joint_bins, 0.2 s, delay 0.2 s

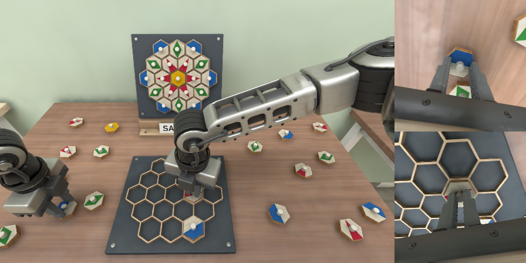R joints 89 17 -110 107 -96 71 -64, 352 -20 40, -1 0 -100, -42 -91 0, 10. L joints 64 71 -86 119 -107 77 -46, 350 298 27, 0 0 -100, 100 -9 0, 29. Torso joints 382. Base. Camera 121 -8 477, 71 -7 -70, -9 -100 0

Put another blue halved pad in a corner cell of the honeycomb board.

129 128 128 129 128 128 128 68 128 128 128 129 128 128 128 1 128 128 128 128
